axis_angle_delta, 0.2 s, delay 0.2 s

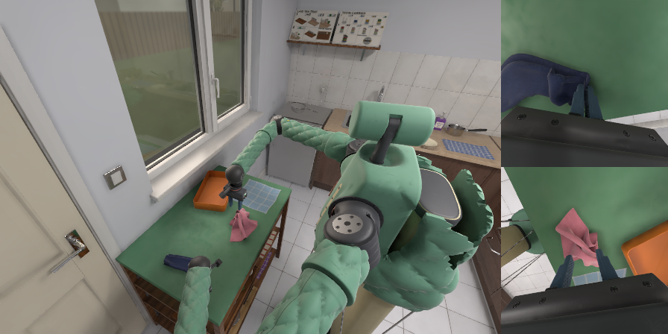R 587 1 983, 0 0 -100, 100 -3 0, 42. L 559 359 815, 13 -9 -99, -79 59 -16, 4. Base. Camera 178 721 1824, 34 -74 -58, -90 -43 2

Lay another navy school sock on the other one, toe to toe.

right position: 0.1 0.0 0.0
left position: 3.4 -2.1 4.4; rotation: 0.54 0.80 0.26 12.8; gripper: 0.5
base: 0.0 0.0 0.0
